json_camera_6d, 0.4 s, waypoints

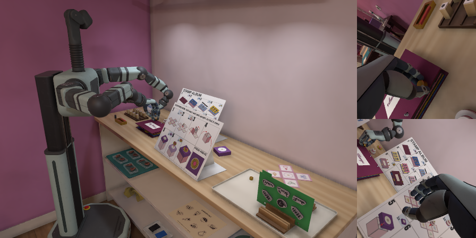R -148 -33 1425, 20 80 57, 59 -57 58, 25, tips 13 21 104, 18 58 105, 3 58 105, -10 58 102. L -167 -2 1894, 0 94 34, 93 -12 33, 15, tips 13 -24 106, 16 -50 105, 0 -52 106, -8 -34 56. Base. Camera 690, 0 -94 -34
{"right": {"position": [-0.148, -0.033, 1.425], "rotation": [-0.784, -0.216, 0.582, 0.586, -0.566, 0.580], "gripper": 0.025, "thumb": [0.013, 0.021, 0.104], "index": [0.018, 0.058, 0.105], "middle": [0.003, 0.058, 0.105], "ring": [-0.010, 0.058, 0.102]}, "left": {"position": [-0.167, -0.002, 1.894], "rotation": [-0.355, -0.314, 0.881, 0.935, -0.121, 0.334], "gripper": 0.015, "thumb": [0.013, -0.024, 0.106], "index": [0.016, -0.050, 0.105], "middle": [0.000, -0.052, 0.106], "ring": [-0.008, -0.034, 0.056]}, "base": [0.000, 0.000, 0.000]}

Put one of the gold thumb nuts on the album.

{"right": {"position": [-0.148, -0.033, 1.425], "rotation": [-0.782, -0.220, 0.583, 0.590, -0.563, 0.579], "gripper": 0.026, "thumb": [0.013, 0.021, 0.105], "index": [0.018, 0.058, 0.105], "middle": [0.003, 0.058, 0.105], "ring": [-0.010, 0.058, 0.102]}, "left": {"position": [-0.166, -0.003, 1.892], "rotation": [-0.820, -0.193, 0.539, 0.572, -0.279, 0.771], "gripper": 0.033, "thumb": [0.013, -0.017, 0.105], "index": [0.019, -0.064, 0.104], "middle": [0.003, -0.062, 0.105], "ring": [-0.008, -0.034, 0.055]}, "base": [0.000, 0.000, 0.000]}
